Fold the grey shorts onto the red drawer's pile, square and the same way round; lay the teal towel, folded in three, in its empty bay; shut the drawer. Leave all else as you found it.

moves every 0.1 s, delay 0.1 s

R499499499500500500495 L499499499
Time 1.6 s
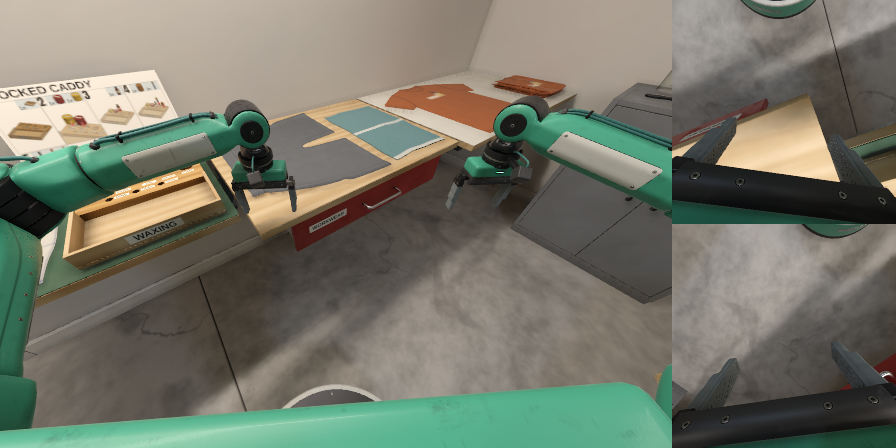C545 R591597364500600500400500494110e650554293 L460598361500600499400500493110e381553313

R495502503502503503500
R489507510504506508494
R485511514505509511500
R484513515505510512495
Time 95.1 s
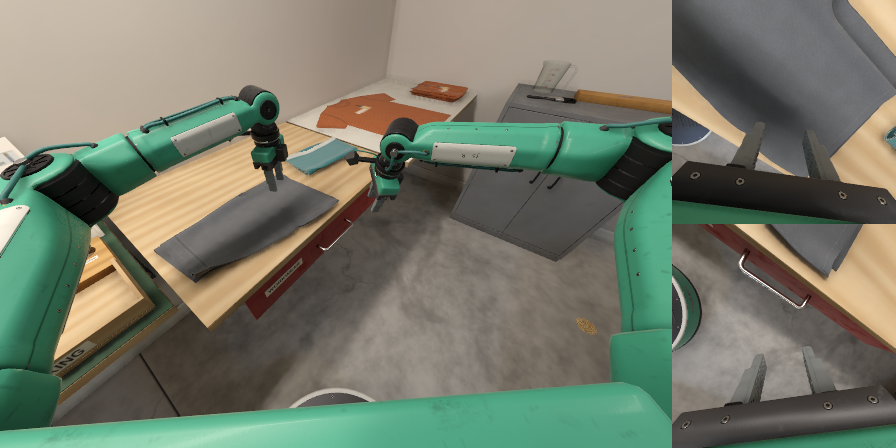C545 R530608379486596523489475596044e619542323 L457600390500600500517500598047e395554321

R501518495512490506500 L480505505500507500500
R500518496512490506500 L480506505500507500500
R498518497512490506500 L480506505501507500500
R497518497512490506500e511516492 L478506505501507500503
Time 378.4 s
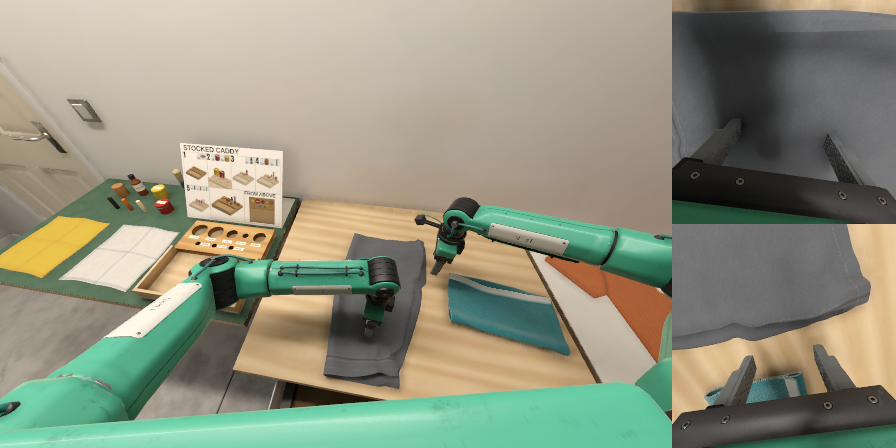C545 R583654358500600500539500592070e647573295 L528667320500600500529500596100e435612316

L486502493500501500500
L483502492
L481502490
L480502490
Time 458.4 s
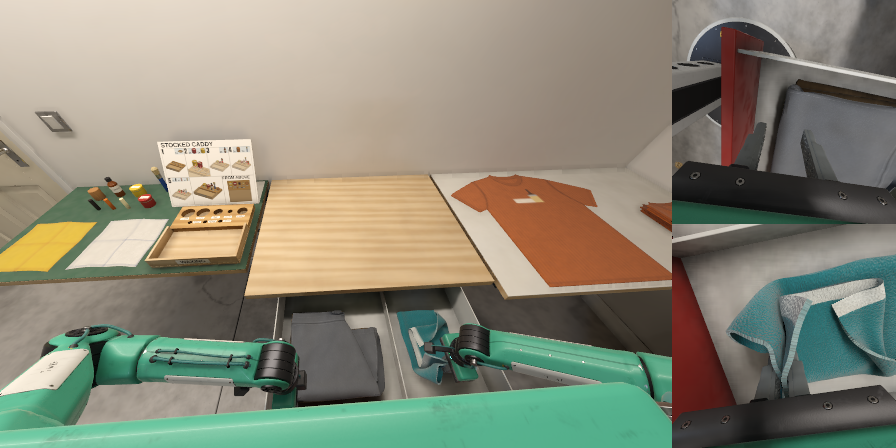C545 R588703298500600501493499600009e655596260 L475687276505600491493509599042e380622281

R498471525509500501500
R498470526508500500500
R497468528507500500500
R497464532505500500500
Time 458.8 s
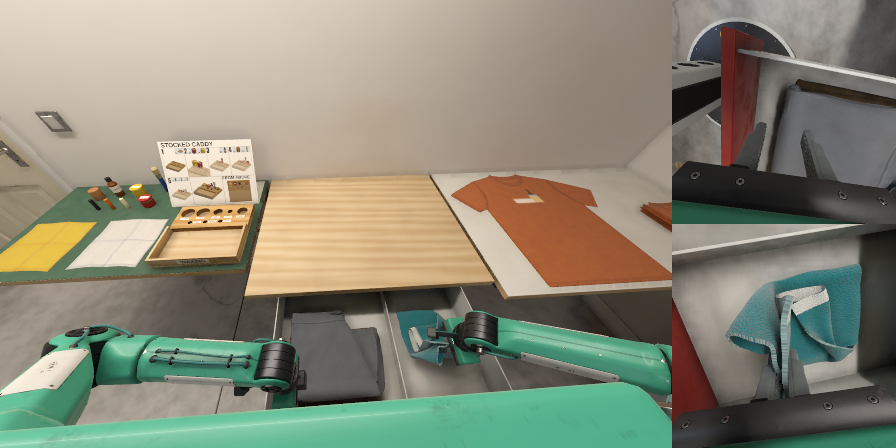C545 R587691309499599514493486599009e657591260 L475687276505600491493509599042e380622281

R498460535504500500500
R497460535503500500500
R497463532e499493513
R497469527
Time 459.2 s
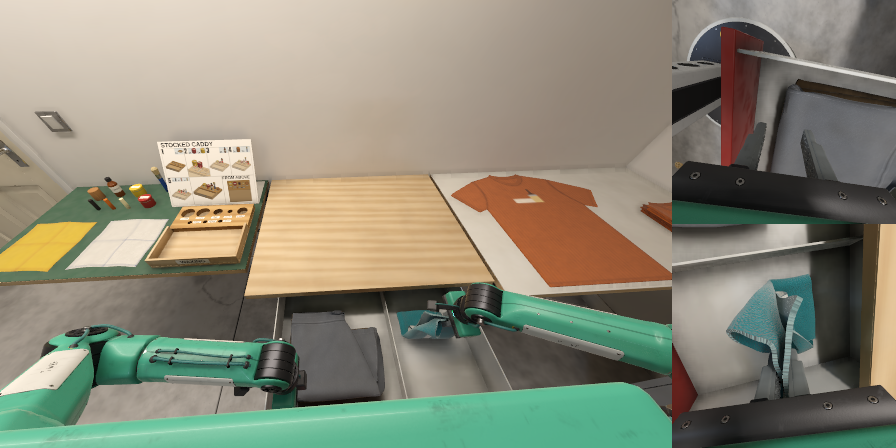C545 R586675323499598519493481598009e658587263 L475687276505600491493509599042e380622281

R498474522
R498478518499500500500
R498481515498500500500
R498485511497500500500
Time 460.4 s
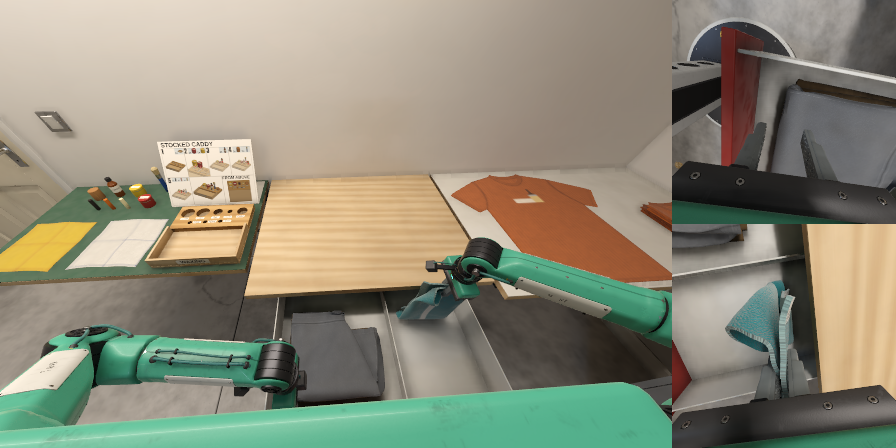C545 R585659337499599514493486599009e656586271 L475687276505600491493509599042e380622280

hold
hold
hold
hold
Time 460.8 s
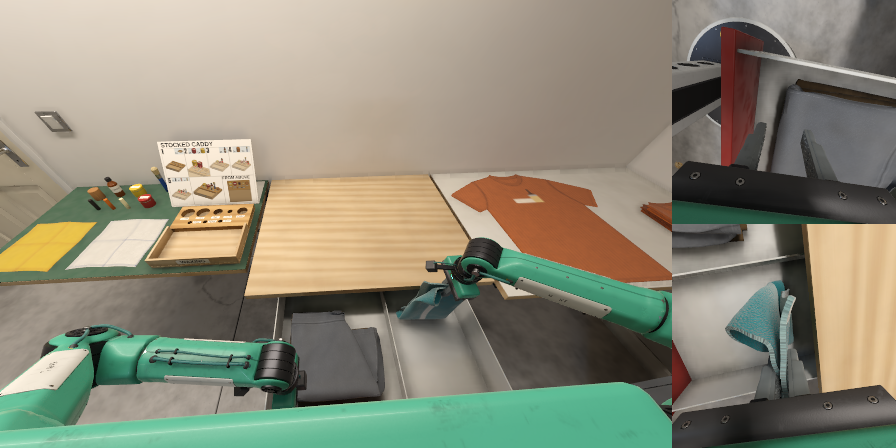C545 R585660337499599514493486599009e656586271 L475687276505600491493509599042e380622280

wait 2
R499499498
R499503494502500500500
R500507490504500500500
R500511486505500500500
R500513485505500500500
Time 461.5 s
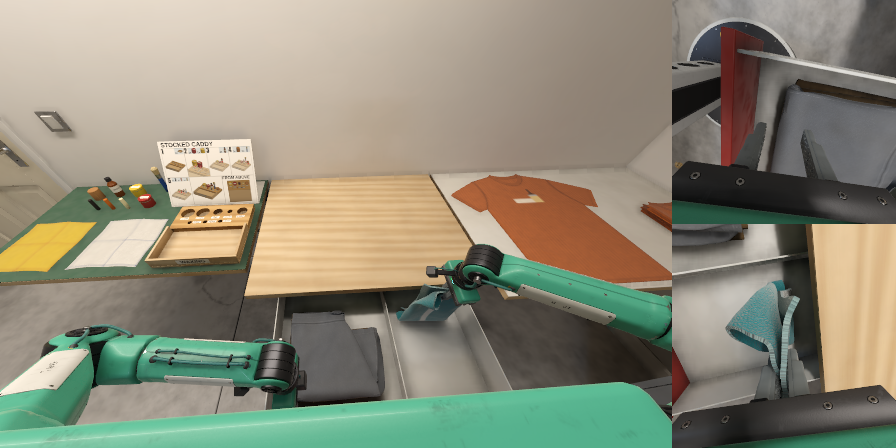C545 R585662335499599517493483598009e656586269 L475687276505600491493509599042e380622280

R500514484504500500500
R501516483503500500500
R501518480503500500500
R501520478503500501500
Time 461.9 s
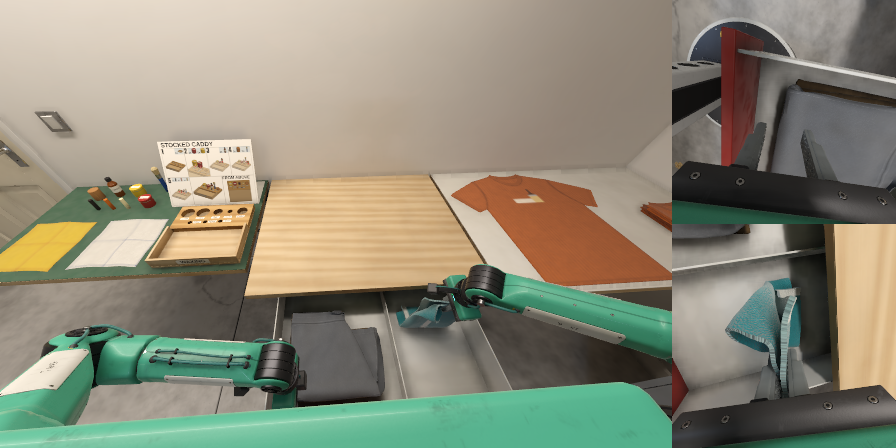C545 R586669328499598522493478597009e658585265 L475687276505600491493509599042e380622280

R501523475503500501500
R501525474503500500500
R501527473
R501527474
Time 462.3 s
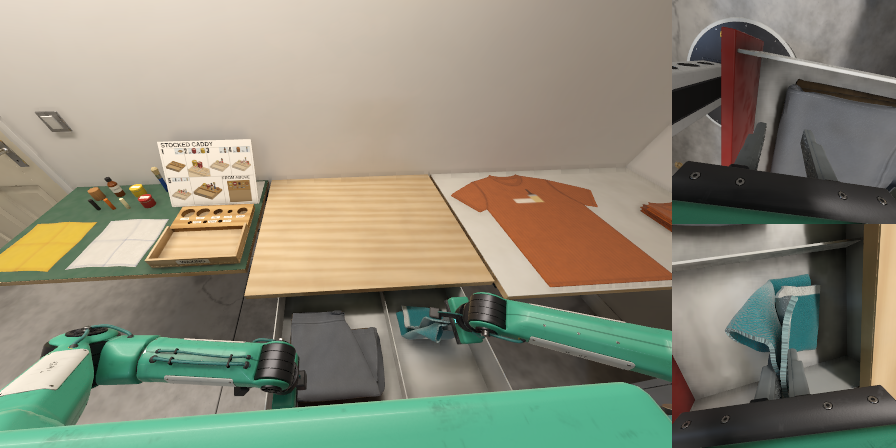C545 R586679318498597525493475596009e659585261 L475687276505600491493509599042e380622281

R501527474
R501527474500500500500
R501527474498500500500
R501527475497500500500
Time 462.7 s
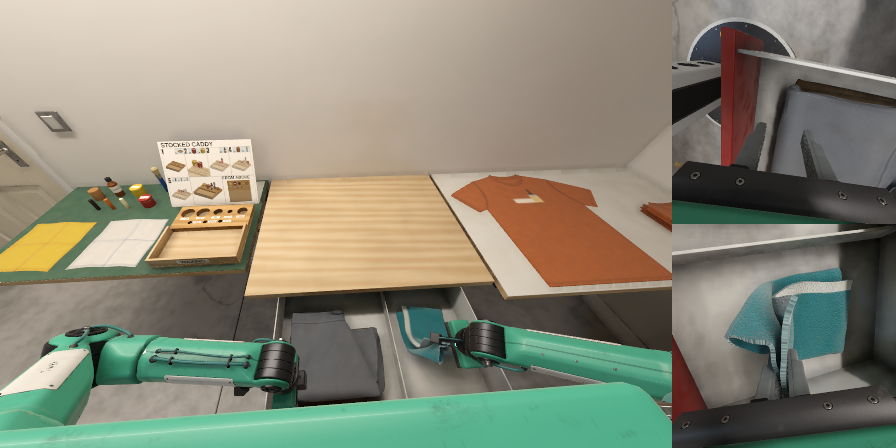C545 R587691307498597524493475597009e658589258 L475687276505600491493509599042e380622281

R501526477497500500500
R502525477496500499500e496511501
R501522480496500499500
R500520483495500499500
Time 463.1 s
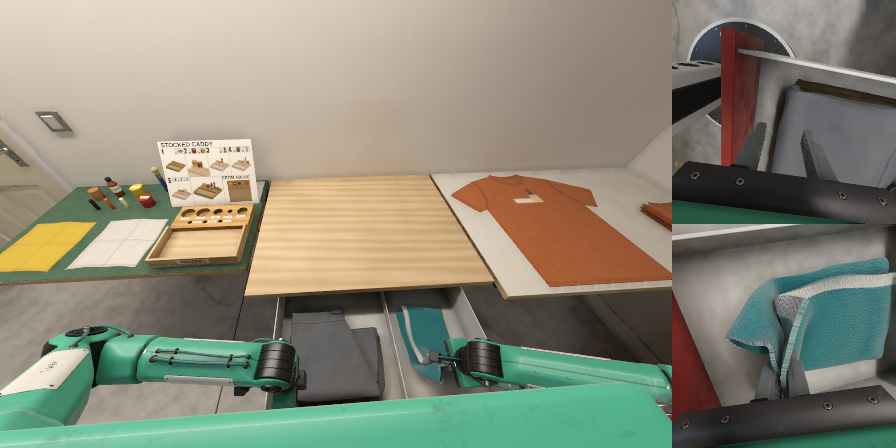C545 R588702298499598519492481598009e657593257 L475687276505600492493509599042e380622281

R500518483494500500500
R501517484493500500500
R500515486492500499500
R500513489492500499500
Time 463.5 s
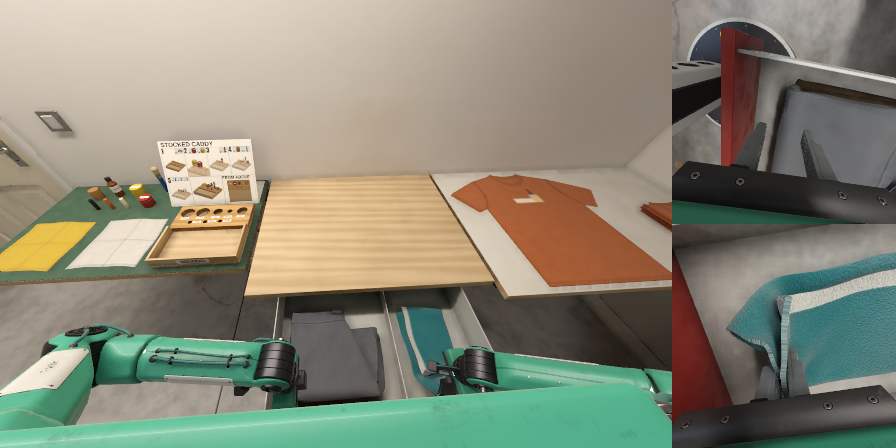C545 R589710291499599510493490599009e655597257 L475687276505600492493509599042e380622281

R500508493
R500502497498500500500
hold
R500499499499500500500
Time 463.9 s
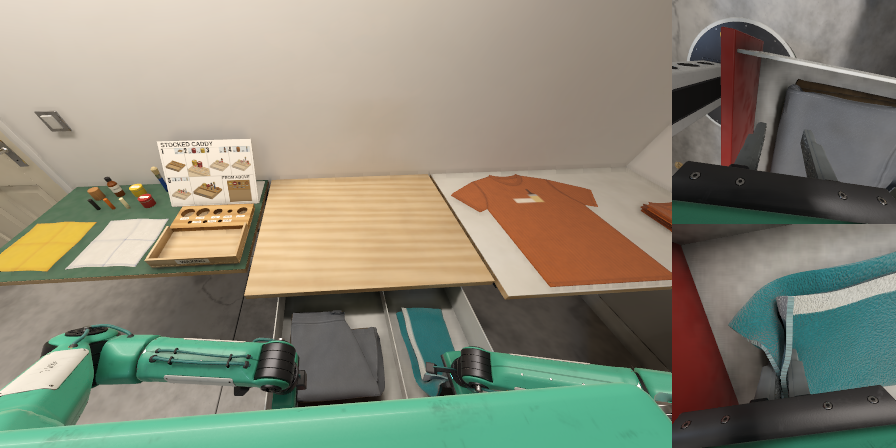C545 R589713289499600504492496600009e654599258 L475687276505600491493509599042e380622281

hold
hold
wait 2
R499500497499500499508
R500501495497500499519
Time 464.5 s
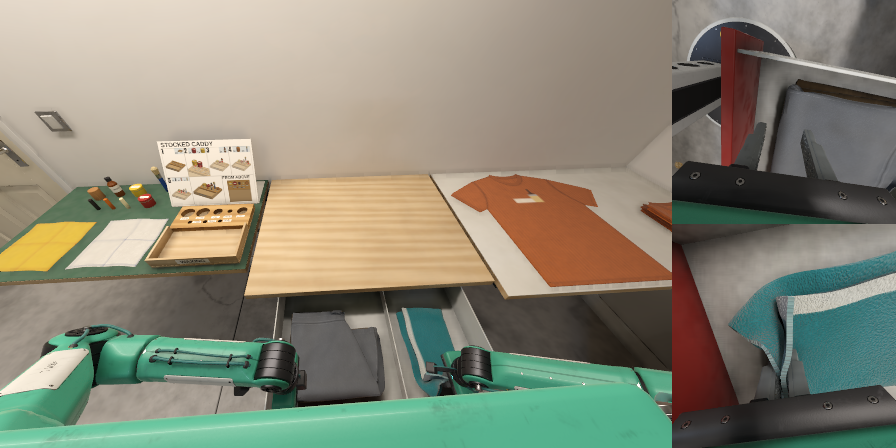C545 R589713289499600504492496600009e654599258 L475687276505600491493509599042e380622281

R500501493494500500500
R500500492492500500506
R500499489488500499500
R500498486485500498500
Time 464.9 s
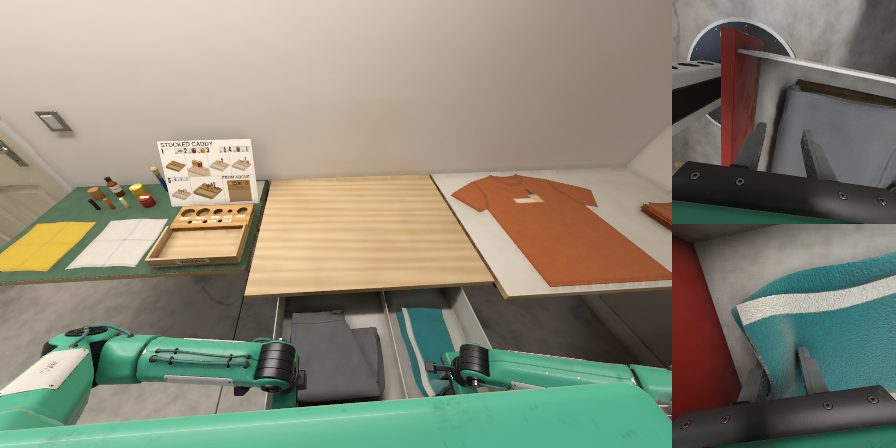C545 R589714286500600494492506600034e654600259 L475687276505600491493509599042e380622281

R500496486484500499500
R500494485485500499500
R500490488489500499500
R500485492494500499503
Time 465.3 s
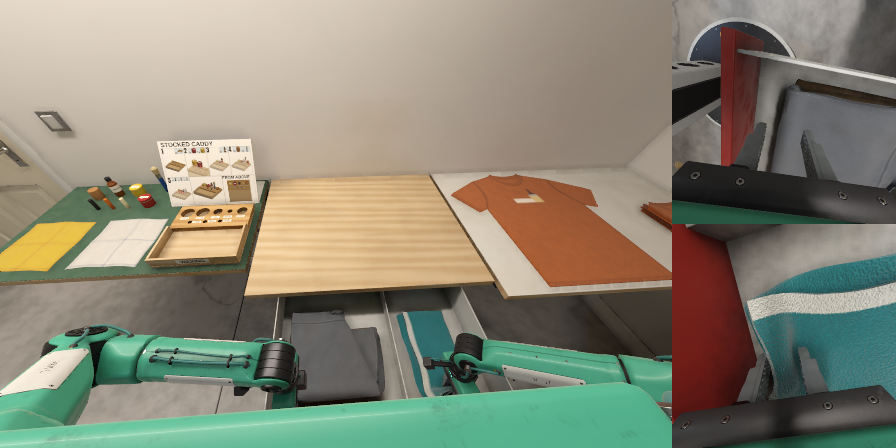C545 R589712280502596473493527596034e652601262 L475687276505600491493509599042e380622281

R500473500501500500500
R499463507507500501506
R499456511510500501500
R499454513511500501510
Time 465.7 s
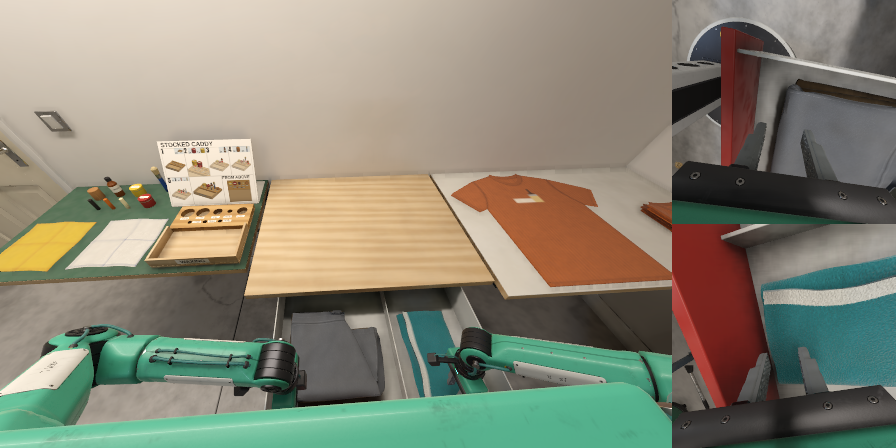C545 R589700281501597476493524597036e655595261 L475687276505600491493509599042e380622281

R499455514511500500500
R499460514510500500500
R499475508
R499490503
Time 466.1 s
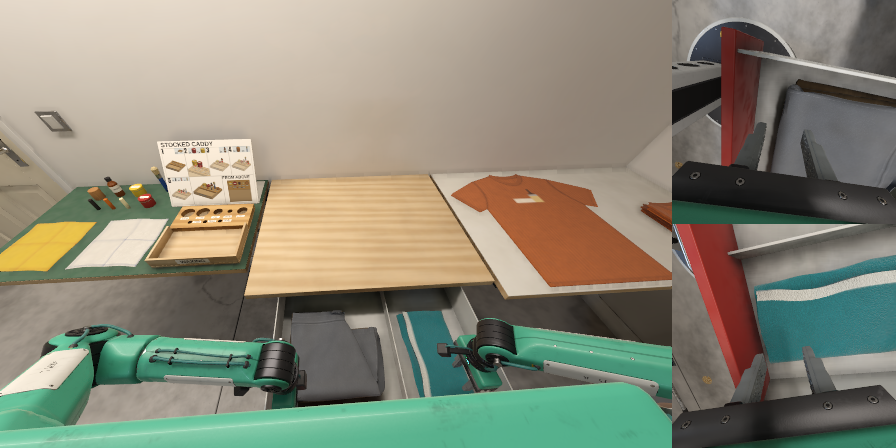C545 R589683287501600491492509599044e660582258 L475687276505600491493509599042e380622281

hold
hold
hold
hold
R500497500501500500504 L507496498501507500500
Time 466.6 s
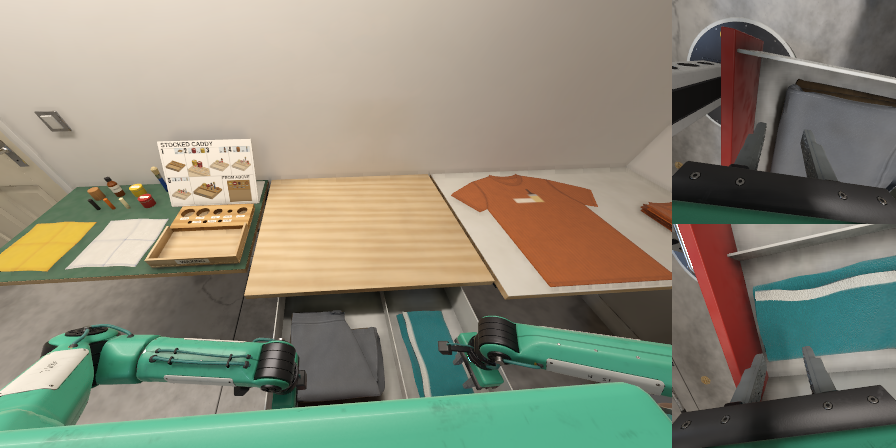C545 R589682288501600491492509599044e660581258 L475687276505600491493509599042e380622281

R501495501501500500508 L515492497503513500500
R502494501501500500500 L519489496503516500500
R502493501501500500504 L519490495503516501497
R501493501 L519491494503516501500
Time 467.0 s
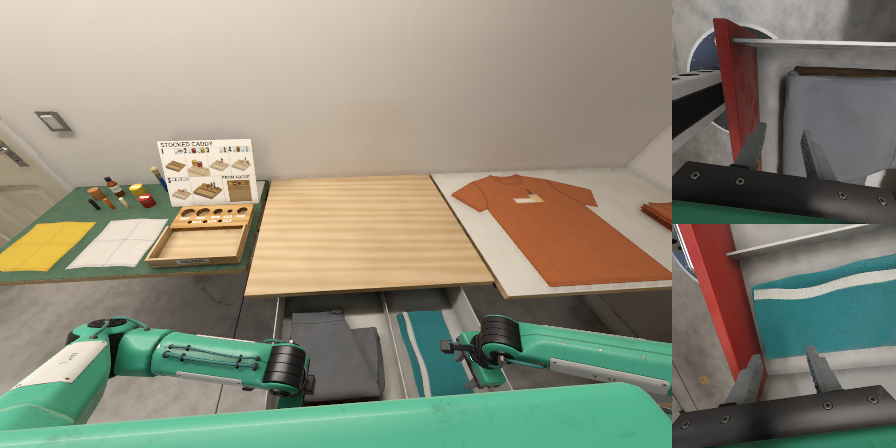C545 R589680288501600492492508599057e661580257 L481683275503600494511506599042e385623285

R501493502501500500504 L519492493503516501500
R501493502 L519493493503517501500
R501493501501500500504 L519495493503517501500
R501493501 L519497492503516500500
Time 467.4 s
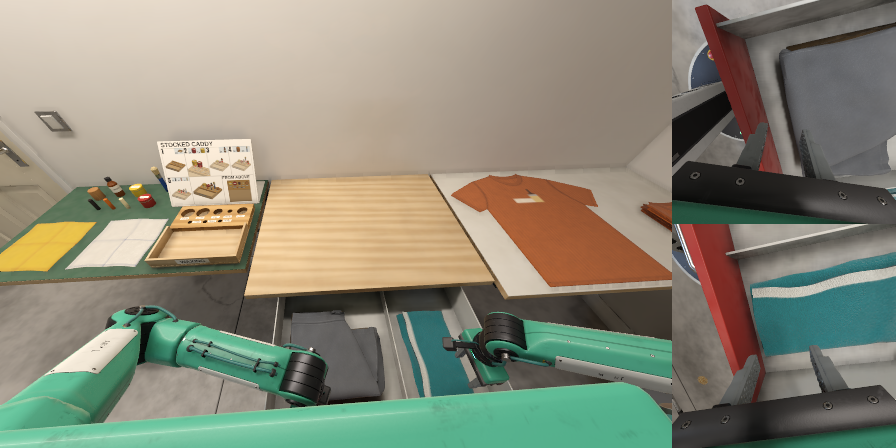C545 R590678289501600493492507599065e661577257 L489680273501600498535502594039e396625293

R501493502501500500504 L519498491502516500497
R501493502501500500500 L519499489501516500500
R501493501501500500504 L519499488500517500500
R502493501501500500500 L519499487500517500500
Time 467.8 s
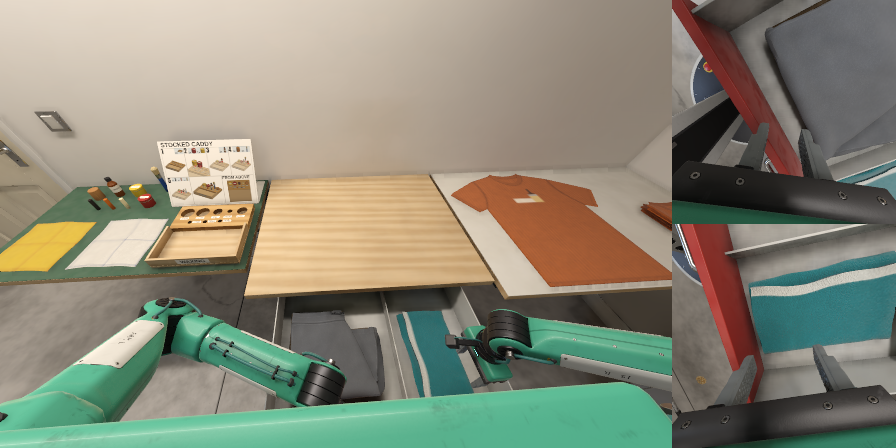C545 R591675290500600494492506600073e662575256 L497680269500600500556500583036e408627298

R502494501501500500504 L519499486500516500500
R501494502501500500500 L519500485500516500500
R501493502501500500504 L519500484500516500497
R501493501501500500500 L519499483500517500500
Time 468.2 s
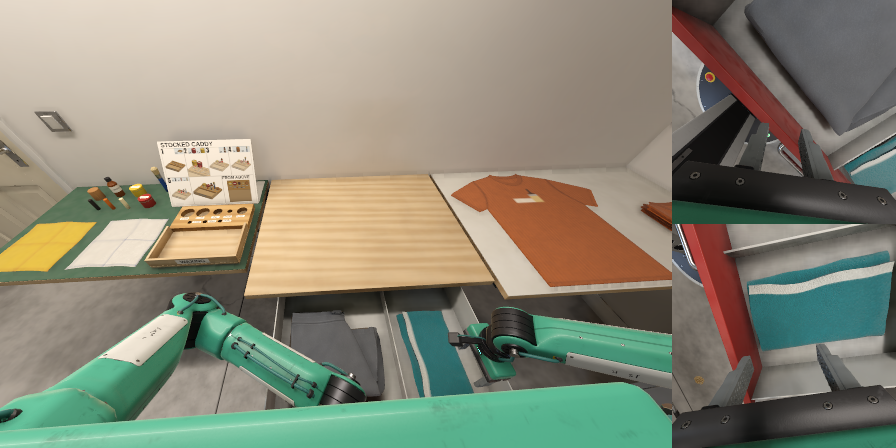C545 R592673291500600496492504600081e662573255 L506680264500600500574500567036e420628302

R501493501501500500504 L520499483500517499500
R501493501501500500500 L521499482500516499500
R501493501501500500504 L522499481500516500500
R501493501501500500500 L523499481500517500500
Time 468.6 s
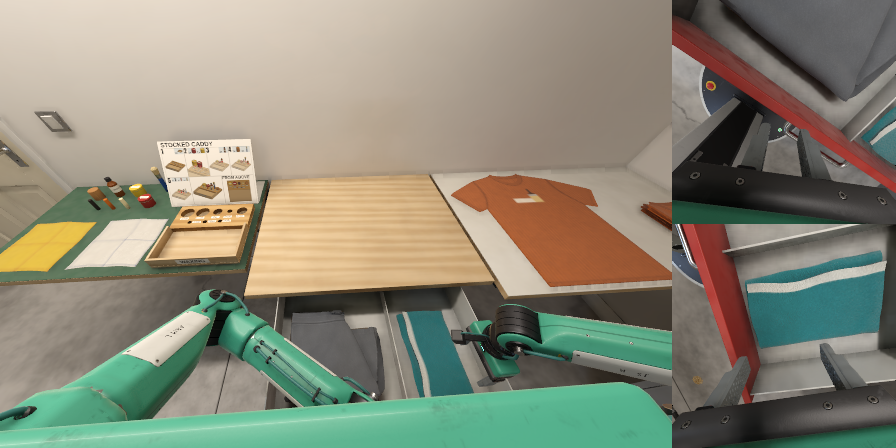C545 R593670292500600497492503600089e663570254 L515680257501600500588499547033e433628304

R501493502501500500504 L525500481500517500497
R501493502501500500500 L530503479500516500500
R501494501501500500504 L534507477500516500500
R501494501501500500500 L535514477500516499500
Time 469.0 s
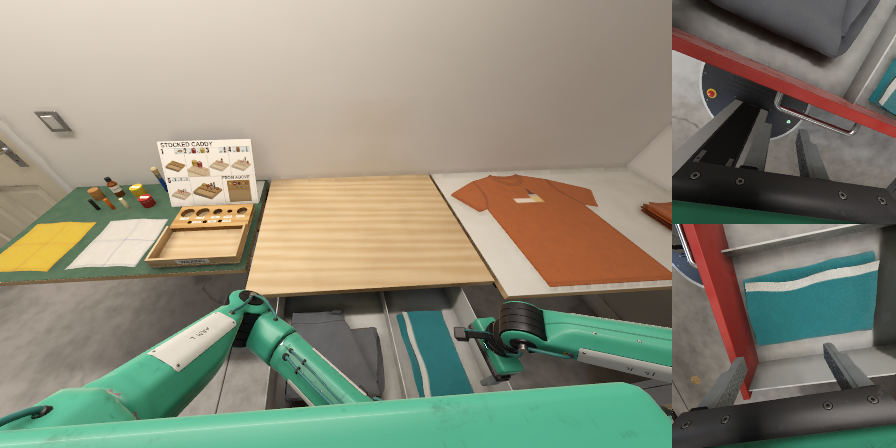C545 R593668293500600498492502600097e663568253 L527681249500600500597500525030e449628304

R501493501501500500504 L531522480500515499500e531508482
R501493501501500500500 L518533488500510500500e508522473
R500493501501500500500 L506538495e493523475
R499495501 L498527499
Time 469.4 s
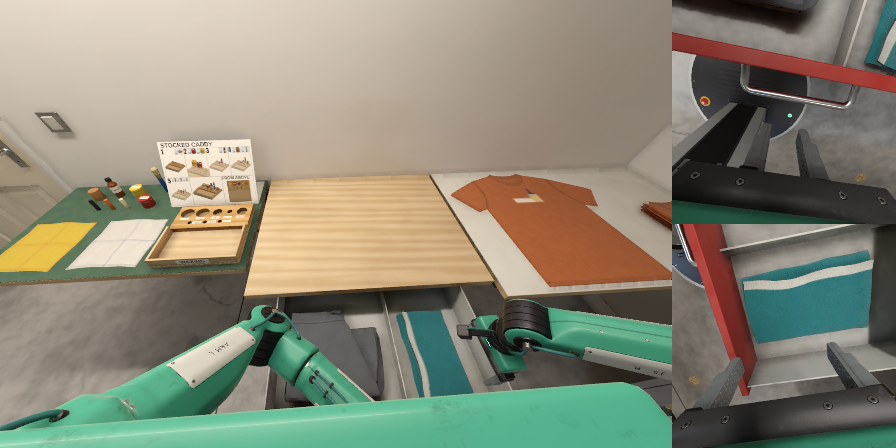C545 R594665294500600499492501600100e663566253 L537692242500600500600500507030e461632296

hold
hold
R500500499
hold
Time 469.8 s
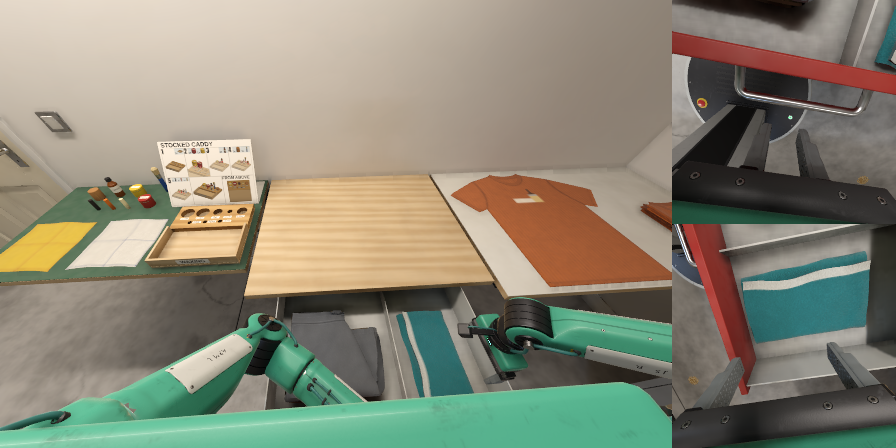C545 R594665294500600500492500600100e663565252 L537697242500600500600500507030e459636293

hold
hold
L498499499
hold
hold
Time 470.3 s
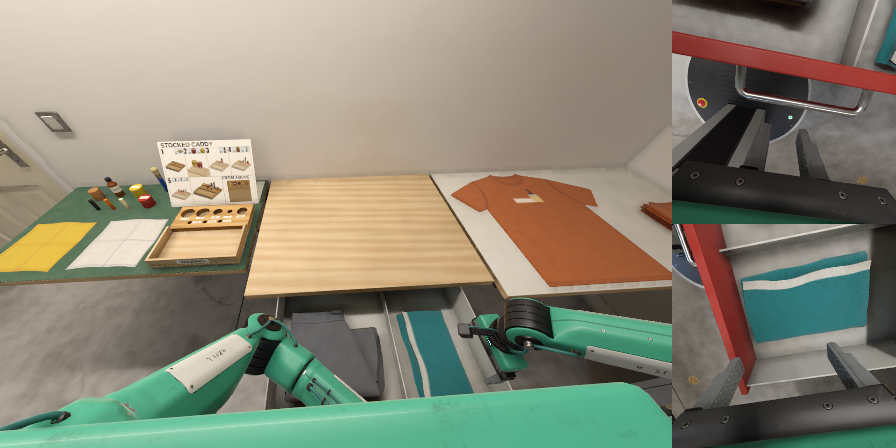C545 R594665294500600500492500600100e663565253 L537697242500600500600500507030e459636293

hold
L503509500
L506518501
L505521502e498510488
L502517504e491513485
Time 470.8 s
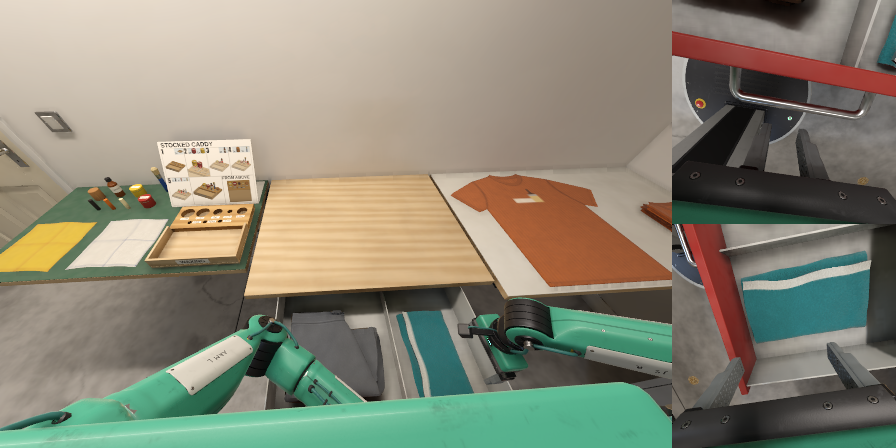C545 R594665294500600500492500600100e663565253 L538701243500600500600500507030e459636292

L499513507e491509490
L499508511501500499500
L498504514
L498501517501500500500
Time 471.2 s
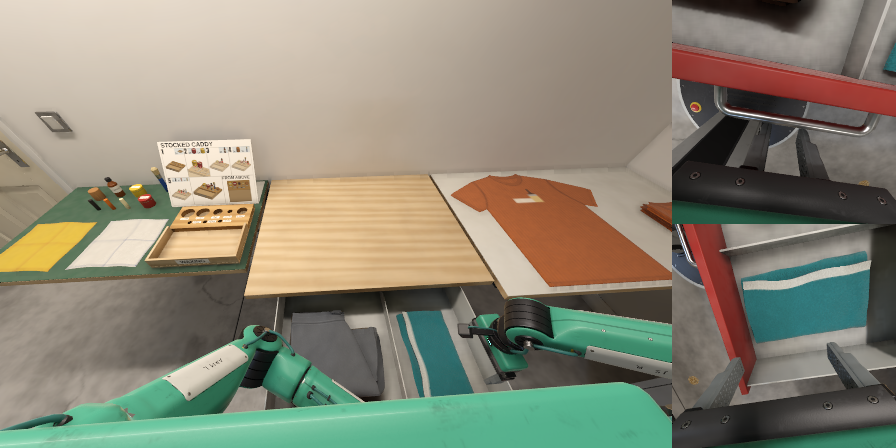C545 R594665295500600500492500600100e663565253 L539707246500600500600500507030e456640288

L498500523502500500500
L497500528503500500500
L497500532503500500500
L497500535503500500500
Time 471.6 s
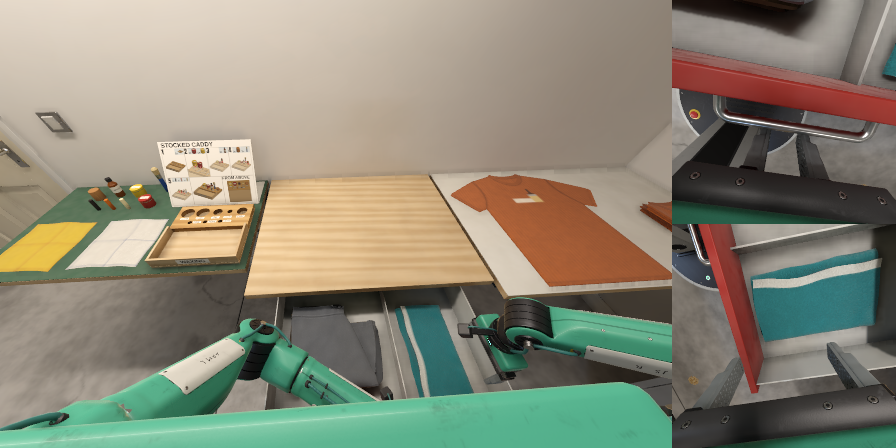C545 R594665295500600500492500600100e663565253 L538707254501600501600499507030e454638292

L497500538503500500500
L497500539503501500500
L496500540504501500500
L496500539504500500500
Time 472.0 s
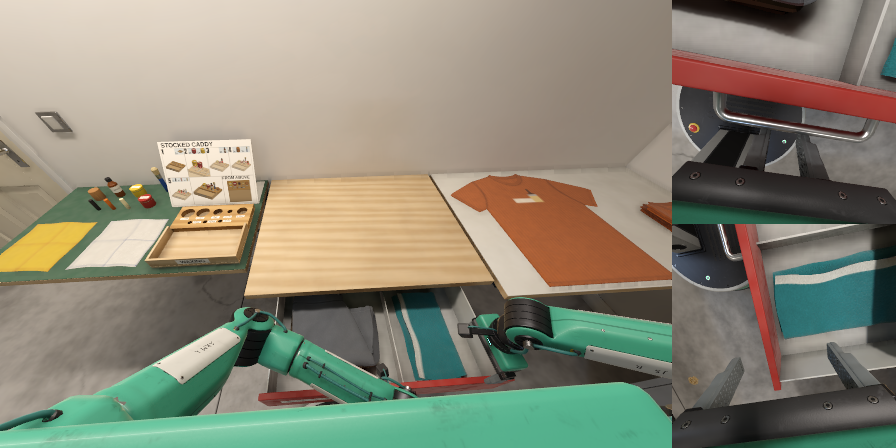C545 R594665295500600500492500600100e663565253 L537707268500600504600499507031e451634297

L496500539504500501500
L496499539504500501500
L496499540504500500500
L496499541504500500500
